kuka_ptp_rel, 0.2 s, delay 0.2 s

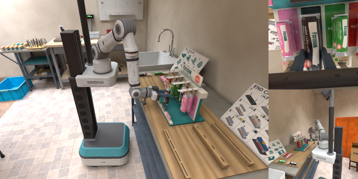R joints 53 55 118 -64 -77 6, 538 -303 973, 97 18 -17, -18 98 0, 36. Torso joints 606. Base. Camera 316 -1125 1491, 0 86 -51, 100 -1 -1

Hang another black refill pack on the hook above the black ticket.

PTP_REL {A1 -1.11, A2 0.08, A3 -0.71, A4 0.98, A5 0.40, A6 0.49}
GRIP(33.2)
